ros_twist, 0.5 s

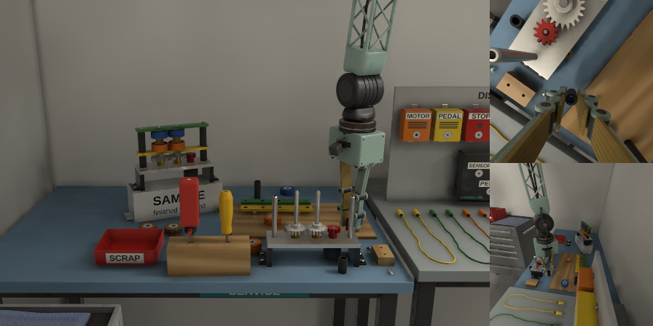R 710 -3 39, 1 0 -100, 100 1 1, 19. Camera -236 840 563, 84 -47 -29, -49 -87 0

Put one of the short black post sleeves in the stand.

twist: {linear: {x: -0.036, y: 0.031, z: 0.206}, angular: {x: 0.00, y: 0.02, z: -0.26}}
gripper: {position: 0.010}
